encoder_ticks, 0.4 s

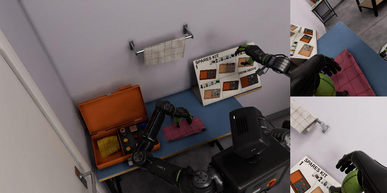R joints 139 80 -92 120 71 -59 42, 463 -316 351, 70 8 -71, 70 9 71, 46, tips 15 16 125, 21 77 125, 4 77 125, -13 78 122, -28 80 109. L joints 77 33 -62 94 104 -82 -38, 448 58 45, -1 -1 -100, 13 99 -1, 51, tips 15 -14 125, 21 -80 126, 4 -80 125, -12 -81 122, -27 -83 109. Torso joints 231. Base. Camera -305 486 1152, 69 -21 -69, -42 -89 -15
3628,2957,998,3414,2858,1379,2527,46,15,16,125,21,77,125,4,77,125,-13,78,122,-28,80,109,2925,2429,1342,3122,3234,1115,1615,51,15,-14,125,21,-80,126,4,-80,125,-12,-81,122,-27,-83,109,231,0,0,2048

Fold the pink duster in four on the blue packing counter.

3629,2954,999,3416,2857,1376,2532,46,15,16,125,21,78,125,4,77,125,-13,78,122,-28,80,109,2925,2431,1343,3120,3235,1113,1612,51,15,-14,125,21,-80,126,4,-80,125,-12,-80,122,-27,-83,109,231,0,0,2048
